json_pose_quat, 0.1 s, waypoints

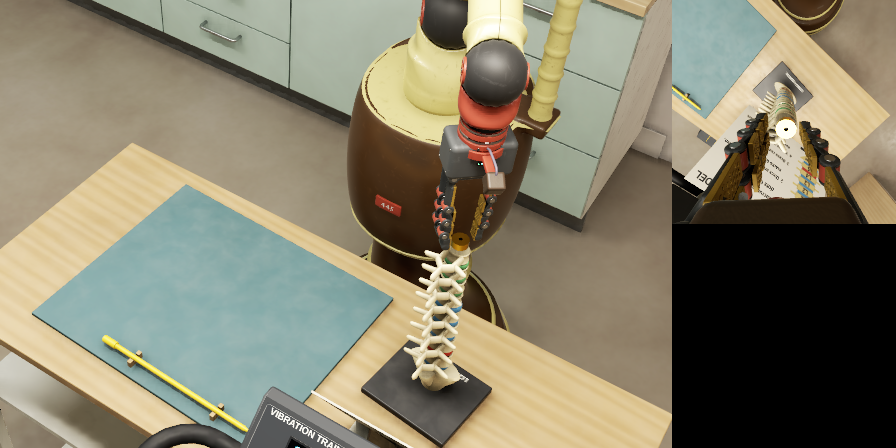R 546 303 396, 0 -1 -100, -70 71 -1, 38. Base. Camera 1500 678 1417, -60 -37 -72, -57 82 5
{"arm": {"position": [0.546, 0.303, 0.396], "rotation": [0.003, 0.381, -0.925, 0.005], "gripper": 0.038}, "base": [0.000, 0.000, 0.000]}

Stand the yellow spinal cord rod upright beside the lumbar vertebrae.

{"arm": {"position": [0.551, 0.293, 0.409], "rotation": [0.005, 0.382, -0.924, 0.003]}, "base": [0.001, 0.000, 0.000]}
